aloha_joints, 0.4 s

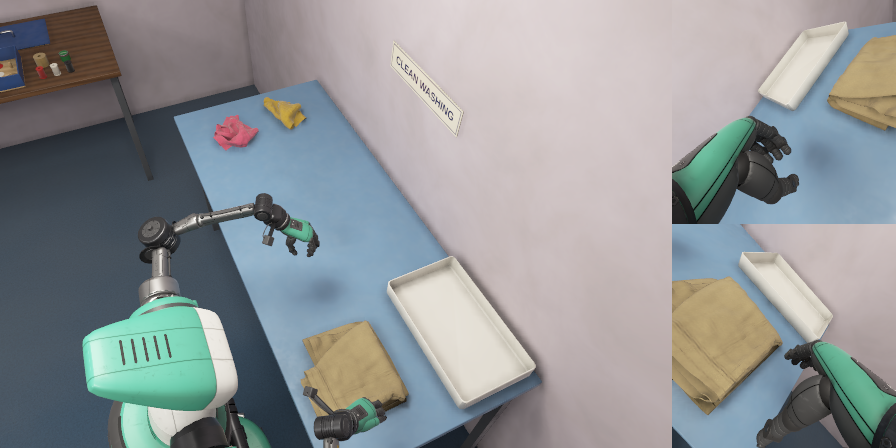R joints 103 73 -83 137 70 -73 52, 434 -168 966, -2 -1 -100, 96 27 -2, 96, tips 16 -12 123, 21 106 124, 4 107 125, -13 107 121, -28 105 102. L joints 81 85 -53 109 95 -71 -1, 498 354 1023, 0 0 -100, -91 41 0, 28, tips 15 -25 124, 21 -68 126, 4 -68 125, -13 -69 122, -27 -71 110. Torso joints 202. Base. Camera 173 -539 2320, 28 57 -77, 91 -42 2
[1.410, 1.488, -0.920, 1.899, 1.656, -1.231, -0.011, 0.29, 0.015, -0.025, 0.124, 0.021, -0.068, 0.126, 0.004, -0.068, 0.125, -0.013, -0.069, 0.122, -0.027, -0.071, 0.110, 1.792, 1.270, -1.444, 2.387, 1.226, -1.269, 0.901, 1.00, 0.016, -0.012, 0.123, 0.021, 0.106, 0.124, 0.004, 0.107, 0.125, -0.013, 0.107, 0.121, -0.028, 0.105, 0.102, 0.202, 0.000, 0.000, 0.000]

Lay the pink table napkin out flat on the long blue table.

[1.409, 1.488, -0.920, 1.898, 1.658, -1.230, -0.013, 0.29, 0.015, -0.025, 0.125, 0.021, -0.068, 0.125, 0.004, -0.069, 0.125, -0.013, -0.069, 0.122, -0.027, -0.071, 0.110, 1.792, 1.268, -1.444, 2.387, 1.226, -1.270, 0.902, 1.00, 0.015, -0.012, 0.123, 0.021, 0.106, 0.124, 0.004, 0.107, 0.125, -0.013, 0.107, 0.121, -0.028, 0.105, 0.102, 0.202, 0.000, 0.014, 0.000]
